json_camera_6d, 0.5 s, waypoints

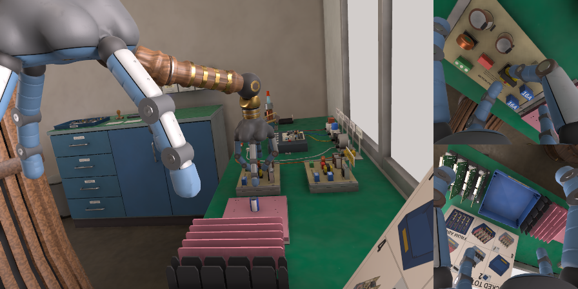R -122 26 318, 13 96 25, 48 -28 83, 195, tips 0 -110 179, 109 0 179, 0 109 179, -109 0 179. L 140 78 1096, 14 94 31, 97 -8 -22, 24, tips 0 21 177, 117 0 177, 0 -22 176, -116 0 177. Base. Camera 428, -13 -96 -25
{"right": {"position": [-0.122, 0.026, 0.318], "rotation": [-0.867, -0.015, 0.497, 0.481, -0.281, 0.830], "gripper": 0.195, "thumb": [0.000, -0.110, 0.179], "index": [0.109, 0.000, 0.179], "middle": [0.000, 0.109, 0.179], "ring": [-0.109, 0.000, 0.179]}, "left": {"position": [0.140, 0.078, 1.096], "rotation": [0.182, -0.338, 0.923, 0.973, -0.076, -0.220], "gripper": 0.024, "thumb": [0.000, 0.021, 0.177], "index": [0.117, 0.000, 0.177], "middle": [0.000, -0.022, 0.176], "ring": [-0.116, 0.000, 0.177]}, "base": [0.000, 0.000, 0.000]}

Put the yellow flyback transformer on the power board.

{"right": {"position": [-0.122, 0.026, 0.318], "rotation": [-0.867, -0.014, 0.498, 0.481, -0.282, 0.830], "gripper": 0.195, "thumb": [0.000, -0.110, 0.179], "index": [0.109, 0.000, 0.179], "middle": [0.000, 0.109, 0.179], "ring": [-0.109, 0.000, 0.179]}, "left": {"position": [0.084, 0.002, 1.084], "rotation": [0.187, -0.341, 0.921, 0.972, -0.073, -0.224], "gripper": 0.042, "thumb": [0.000, 0.034, 0.178], "index": [0.139, 0.000, 0.164], "middle": [0.000, -0.034, 0.179], "ring": [-0.138, 0.000, 0.164]}, "base": [0.000, 0.000, 0.000]}
